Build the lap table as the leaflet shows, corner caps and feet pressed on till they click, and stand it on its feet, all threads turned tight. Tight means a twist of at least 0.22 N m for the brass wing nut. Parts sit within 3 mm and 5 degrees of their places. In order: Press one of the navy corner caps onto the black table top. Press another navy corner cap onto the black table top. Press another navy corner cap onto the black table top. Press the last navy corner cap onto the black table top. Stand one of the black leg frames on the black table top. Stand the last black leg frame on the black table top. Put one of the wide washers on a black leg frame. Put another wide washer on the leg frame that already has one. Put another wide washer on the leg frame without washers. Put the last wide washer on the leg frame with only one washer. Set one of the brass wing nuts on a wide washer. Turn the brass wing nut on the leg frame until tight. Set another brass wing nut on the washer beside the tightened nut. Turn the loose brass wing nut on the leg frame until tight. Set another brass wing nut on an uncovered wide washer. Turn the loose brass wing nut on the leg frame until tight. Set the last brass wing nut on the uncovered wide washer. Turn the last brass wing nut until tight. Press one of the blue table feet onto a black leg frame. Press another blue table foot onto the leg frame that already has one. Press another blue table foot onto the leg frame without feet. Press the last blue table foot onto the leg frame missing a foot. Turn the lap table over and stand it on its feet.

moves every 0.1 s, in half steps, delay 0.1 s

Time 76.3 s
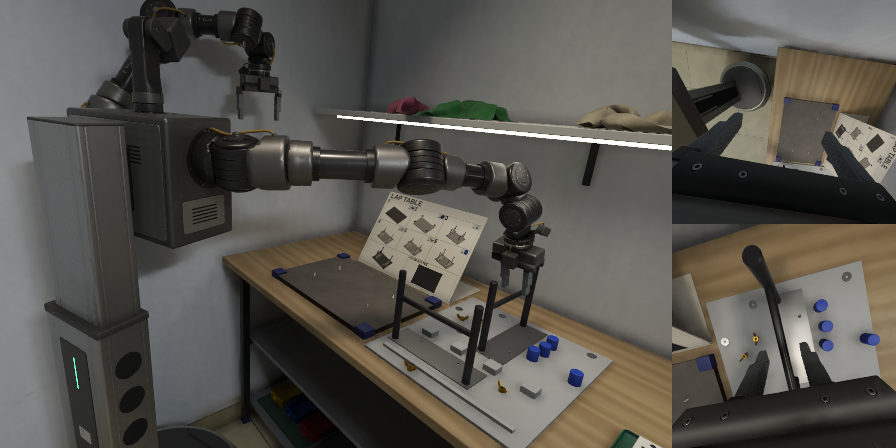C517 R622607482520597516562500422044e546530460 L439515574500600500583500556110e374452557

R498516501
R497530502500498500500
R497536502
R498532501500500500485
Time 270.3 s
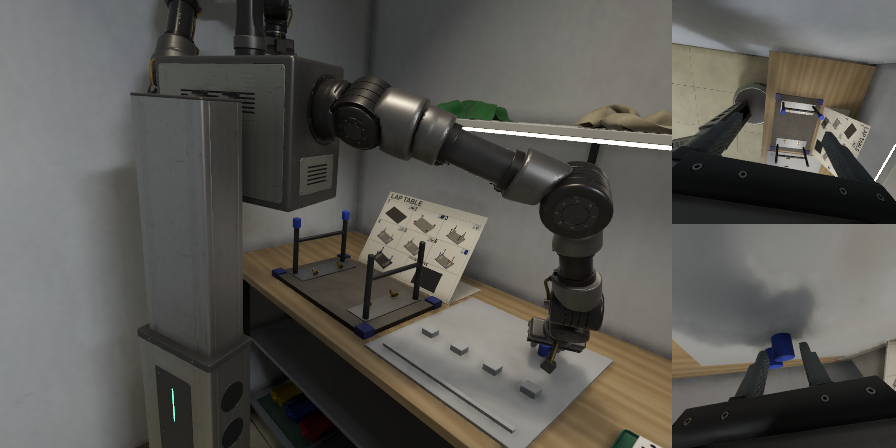C517 R640638467525570567406500535042e599531407 L449486584500600500583500556110e394422550

hold
R500502500
hold
R500500500500500500464
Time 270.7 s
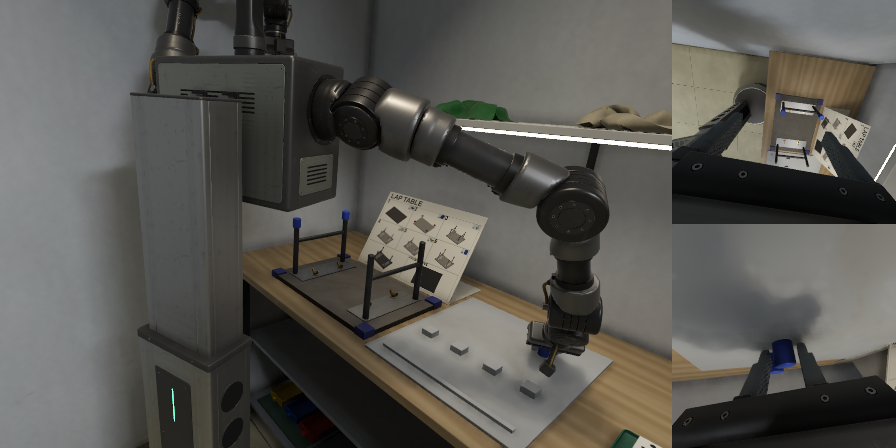C517 R640640467525571566406500535036e599533408 L449486584500600500583500556110e394422550

hold
hold
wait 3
R497482499500498500500
R491464501500494500500
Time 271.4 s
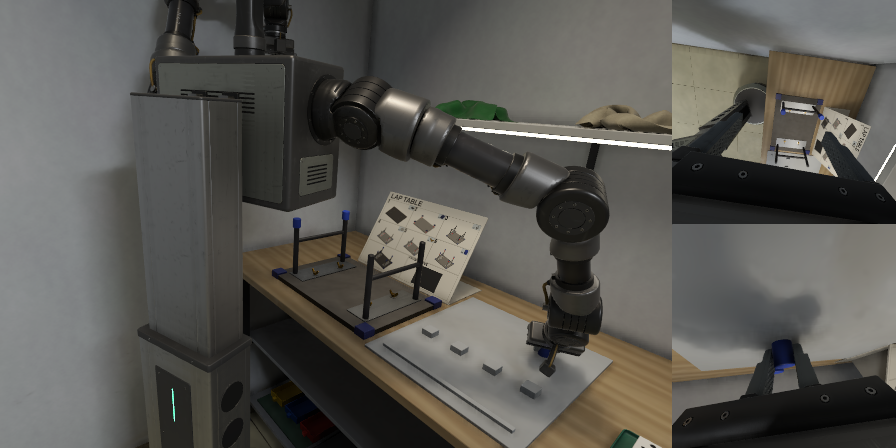C517 R640640467525571566406500535026e599533408 L449486584500600500583500556110e394422550

R465452510498478501500
R433446520498462501500
R403446526498450501500
R385448531499442503500
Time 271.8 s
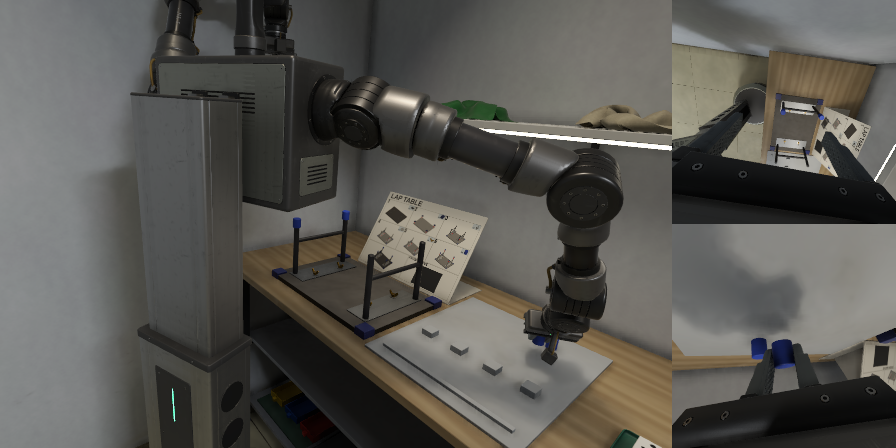C517 R633631469515571569402500521026e600524404 L449486584500600500583500556110e394422550

R376450532499440503500
R374448532499438503500
R374446529499438503500
R376444528499438503500
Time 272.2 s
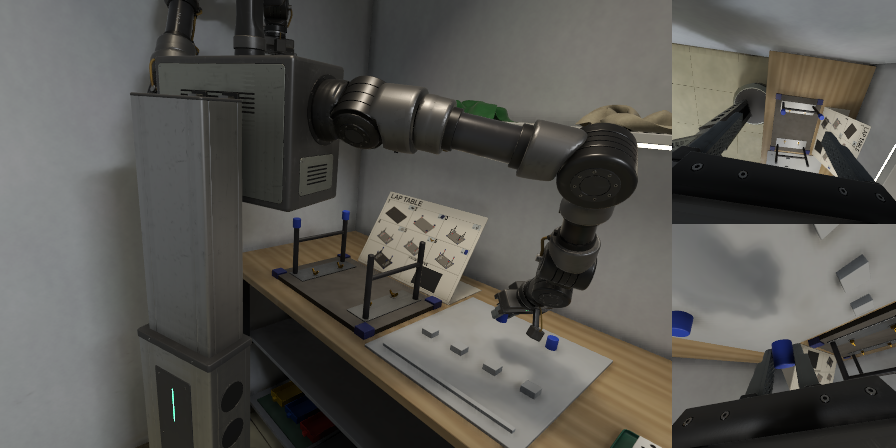C517 R609620476486572568402499480026e600516399 L449486584500600500583500556110e394422550

R375444526499438503500
R376446525501438502500
R378446524502438503500
R379448523501438502500
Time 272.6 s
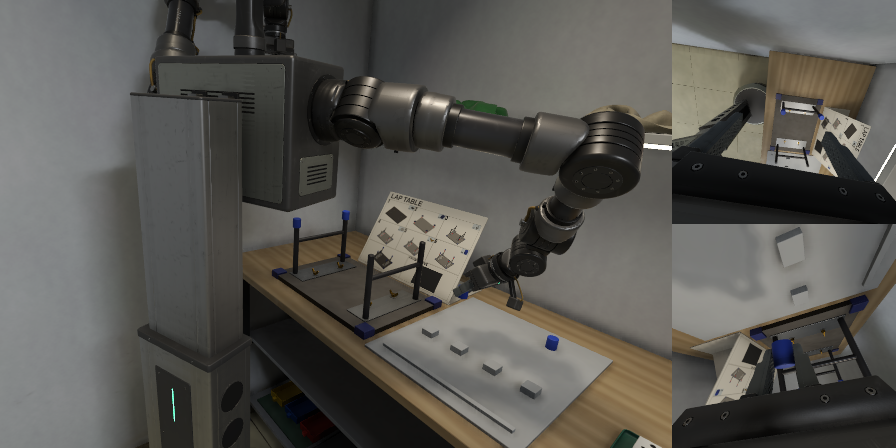C517 R583609482457571556420499440026e600513399 L449486584500600500583500556110e394422550

R379448523501436502500e521508561
R381448522501436502500e524508581
R381446522501436502500
R384446519500436500500
